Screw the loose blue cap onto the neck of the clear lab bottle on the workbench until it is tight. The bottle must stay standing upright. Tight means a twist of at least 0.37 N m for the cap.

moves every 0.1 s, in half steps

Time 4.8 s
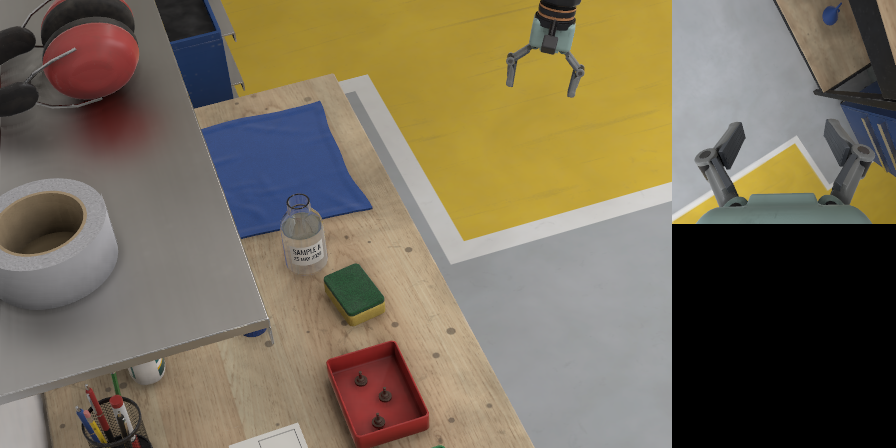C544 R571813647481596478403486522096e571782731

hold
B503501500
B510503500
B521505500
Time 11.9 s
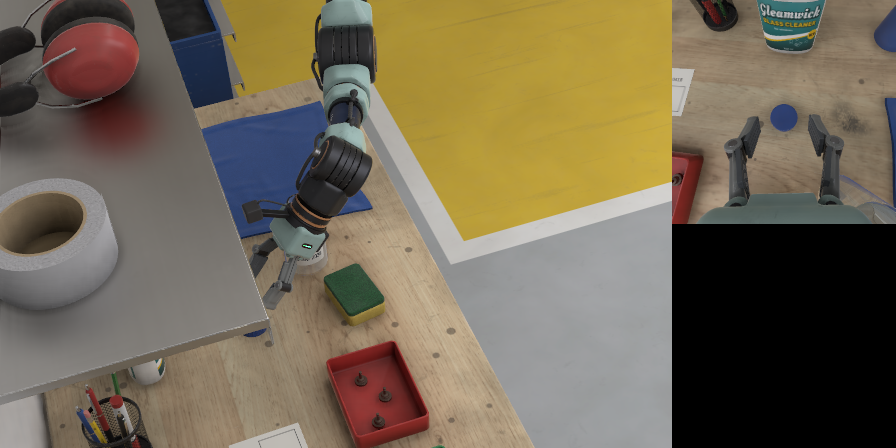C544 R450817539440575472457499590062e488777632

R478542489
R481546491497500500500
R485546493
R493536497
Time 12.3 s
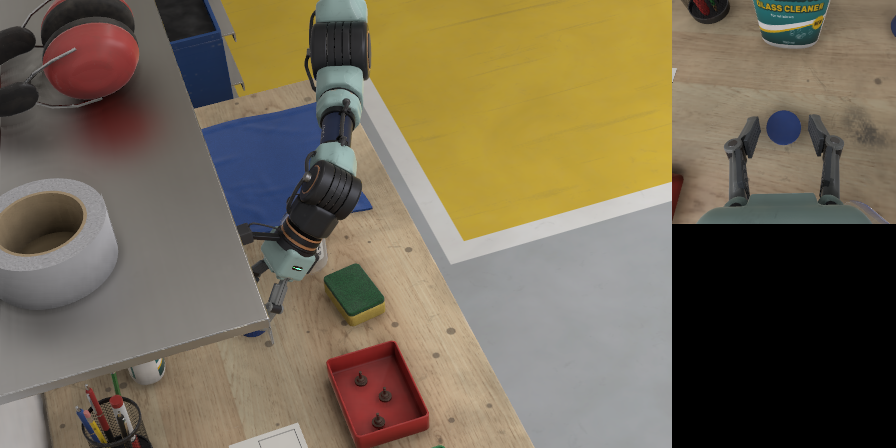C544 R446826538440575472457500590062e486773630

R498526497500500500500
R500514500
hold
hold
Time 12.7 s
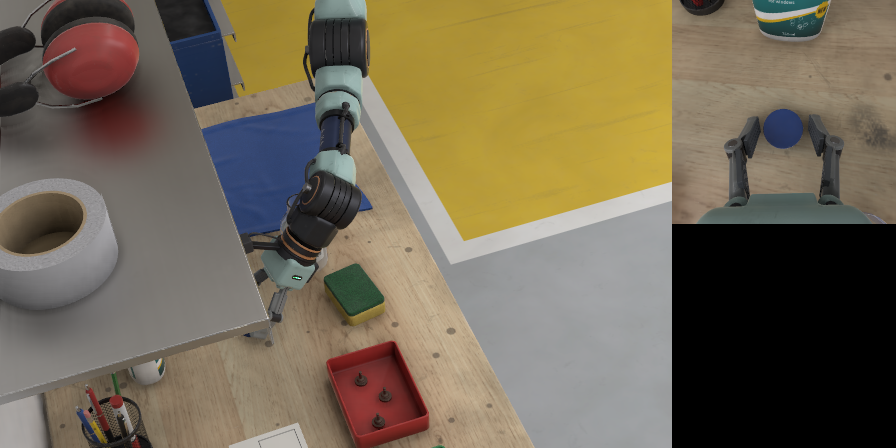C544 R446830538440575472457500590062e486771629

R500500497500500500460
R500500497500500500460
R500500500500500500460
R501500502500500500460
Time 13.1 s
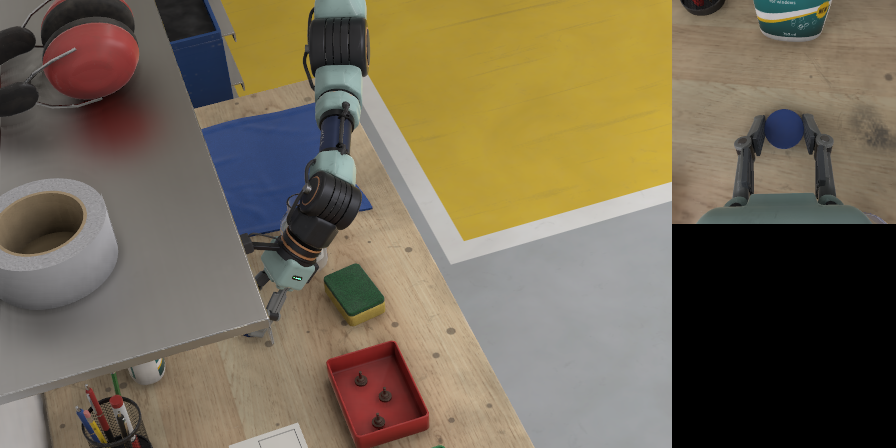C544 R446830537440575472457500590046e486771629

R500500500500500500490
R500500500500500500490
R500500500500500500490
hold
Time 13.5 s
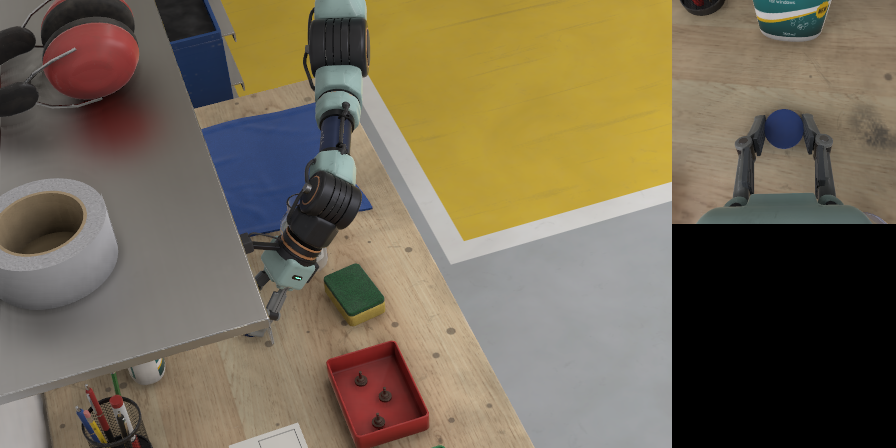C544 R446830537440575472457500590045e486771629

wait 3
R500498500
R500490500e498488501
R498478501e500474500
R500464500e500462500
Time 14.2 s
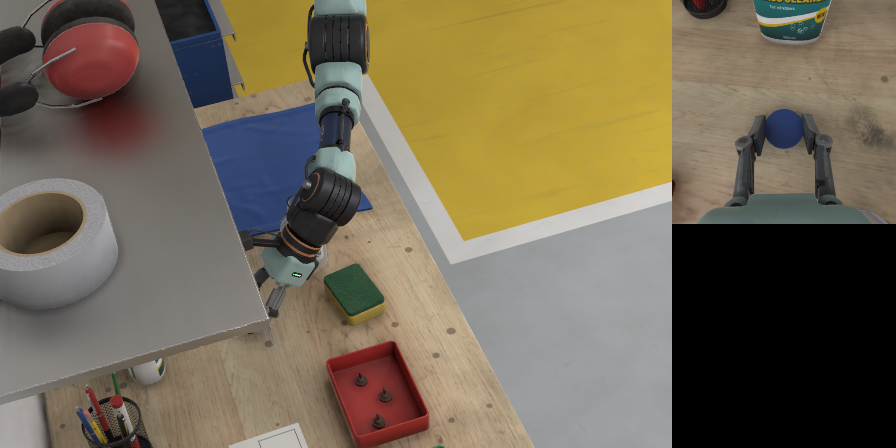C544 R446827537440575471457500590045e486768629

R500454500e500462503
R500444500e500464503
R500450500e500462503
R500458500e500460500
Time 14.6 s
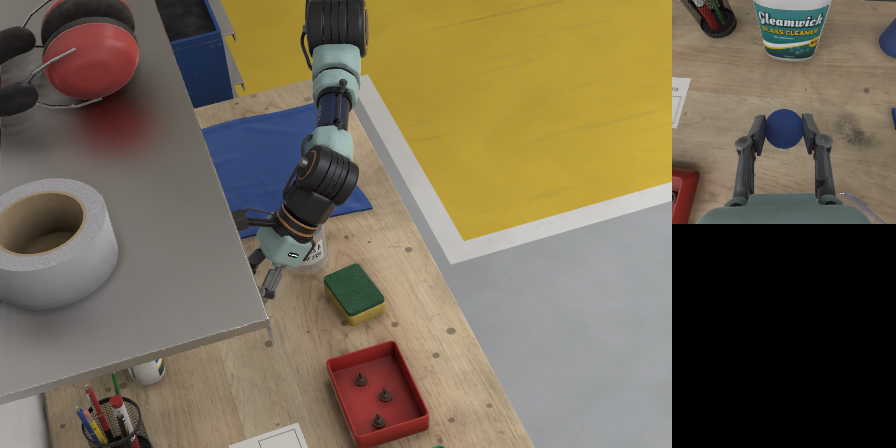C544 R446817537440575472457500590045e486760629

R500460500e500460500
R500460500e500458500
R500462500e500456500
R500458500e500456500
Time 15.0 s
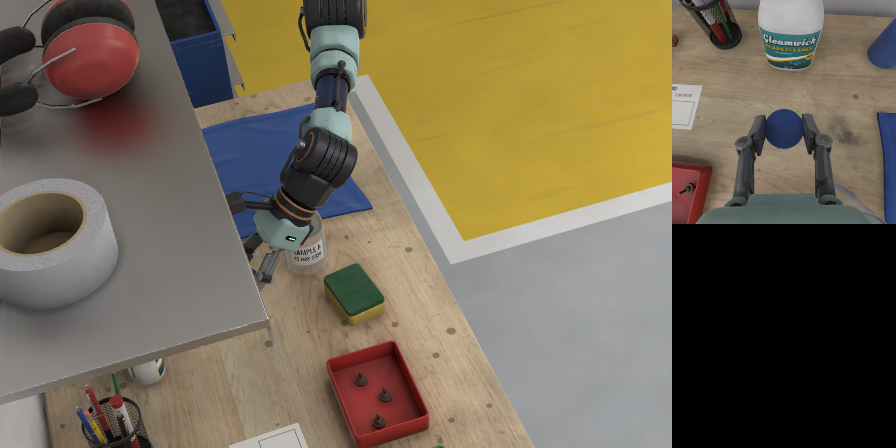C544 R446808537440575471457500590045e486751629

R500456500e500458500
R500458500e500458500
R500458500e500458500
R500456500e500458500
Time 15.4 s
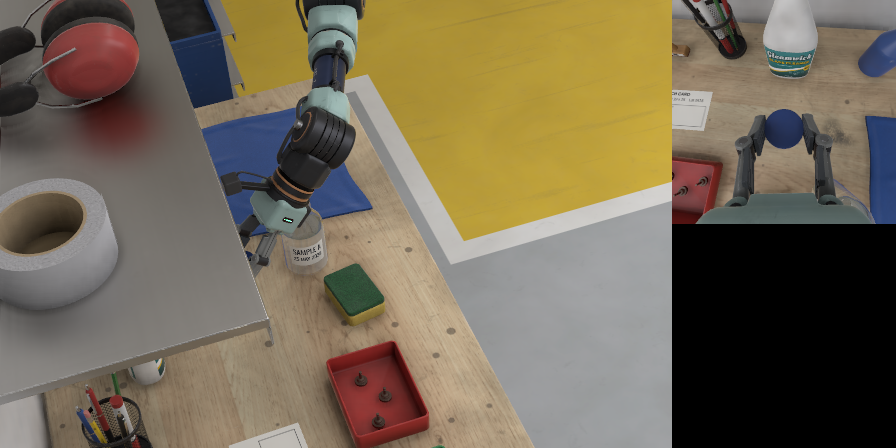C544 R446798537440575471457500590045e486742629

R500458500e500458500
R500460500e500458500
R500466500e499454498
R500478500e499456496
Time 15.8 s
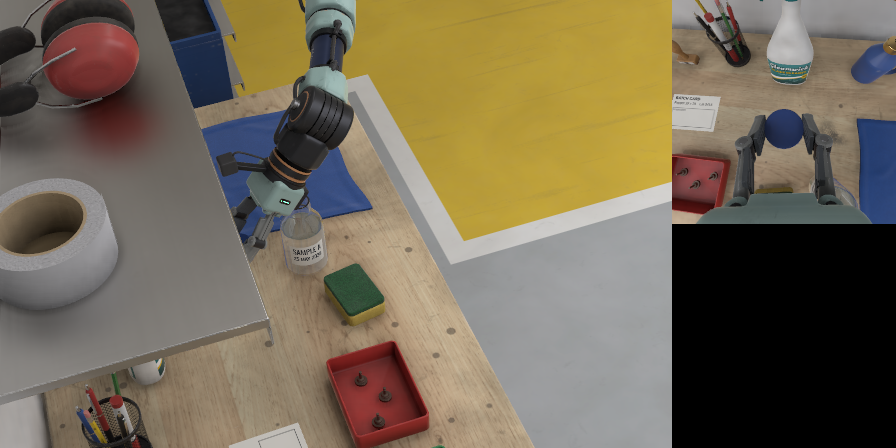C544 R446790537440575472457500590045e486733629

R500488500e499476498
hold
hold
hold
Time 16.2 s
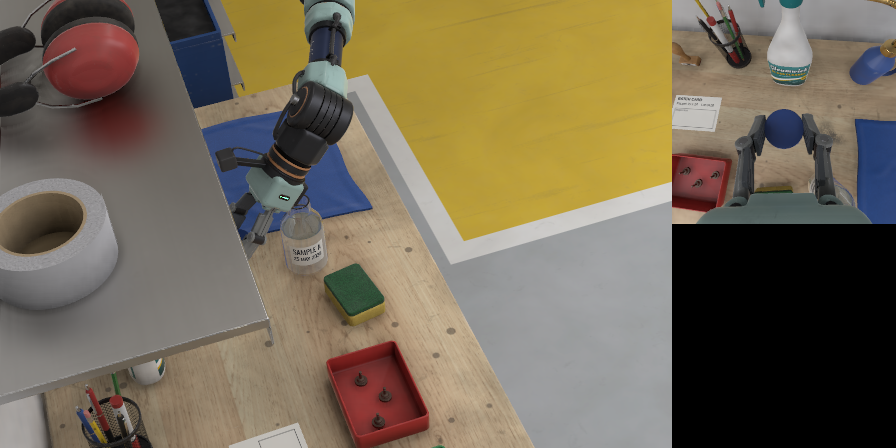C544 R446789537440575471457500590045e486730629

hold
R511500519500494500500
R523498540500488500500
R530502560500478500500
